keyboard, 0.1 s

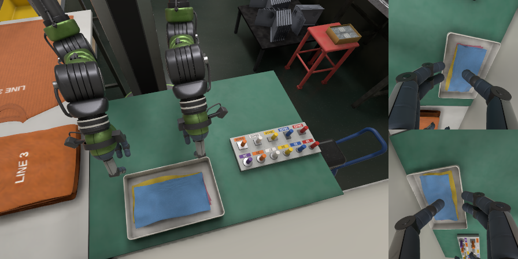R -196 513 168, 8 99 -11, -14 12 98, 29, tips 0 -24 146, 12 22 147, -12 23 147. L 1 513 213, -2 99 -13, 33 -12 -94, 29, tips 0 24 146, 12 -22 147, -12 -23 147. Base. Camera 707, 0 89 46, 100 0 0

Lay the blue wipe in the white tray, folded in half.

R> a1 r1 w2 z22 thumb 0 -8 0 index 0 8 0 middle 0 8 0 L> r1 w1 z21 thumb 0 9 0 index 0 -9 0 middle 0 -9 0
